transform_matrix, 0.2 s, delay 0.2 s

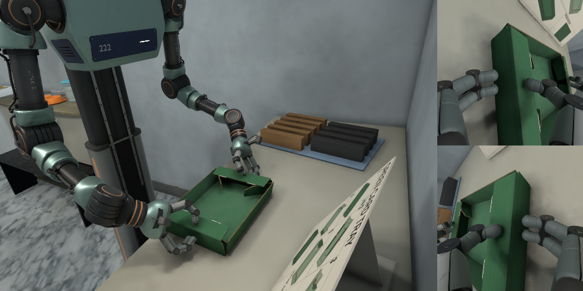R 454 -144 50, 47 66 -59, 21 -73 -65, 29, tips 0 -21 129, 12 24 131, -12 25 130. L 427 149 43, 59 -55 -58, -6 -76 65, 37, tips 0 30 131, 12 -24 131, -12 -24 130. Base. Camera 876 -508 547, -59 68 -43, 78 62 -9
right matrix: 0.859 0.207 0.468 0.454 -0.181 -0.733 0.656 -0.144 0.479 -0.648 -0.592 0.050; gripper: 0.029; thumb: 0.000 -0.021 0.129; index: 0.012 0.024 0.131; middle: -0.012 0.025 0.130
left matrix: 0.802 -0.064 0.594 0.427 0.350 -0.755 -0.554 0.149 0.485 0.652 -0.583 0.043; gripper: 0.037; thumb: 0.000 0.030 0.131; index: 0.012 -0.024 0.131; middle: -0.012 -0.024 0.130
base: 0.000 0.000 0.000

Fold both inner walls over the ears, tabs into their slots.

right matrix: 0.860 0.207 0.467 0.455 -0.178 -0.735 0.654 -0.145 0.478 -0.646 -0.595 0.052; gripper: 0.031; thumb: 0.000 -0.024 0.130
left matrix: 0.805 -0.058 0.590 0.426 0.344 -0.765 -0.545 0.151 0.483 0.642 -0.595 0.033; gripper: 0.022; thumb: 0.000 0.019 0.129; index: 0.012 -0.025 0.131; middle: -0.012 -0.024 0.131
